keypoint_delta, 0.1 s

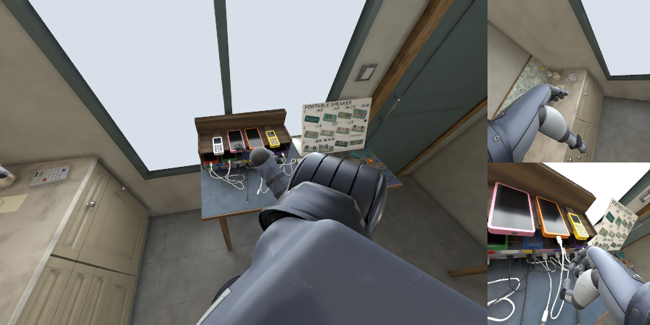R 86 623 508, -5 100 9, 49 -5 87, 8, tips 17 30 107, 18 63 108, 7 43 74, -10 40 66, -22 39 59. L -479 236 214, 0 100 0, 79 0 -61, 96, tips 15 12 123, 21 -106 124, 4 -106 125, -13 -107 122, -28 -104 102. Base. Head -53 50. Camera 756, 0 76 65, 100 0 0

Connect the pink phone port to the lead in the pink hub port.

R503518491502499495484500493t500500500i500500500m500500500r500500499l500500500 L500500500 B500500500
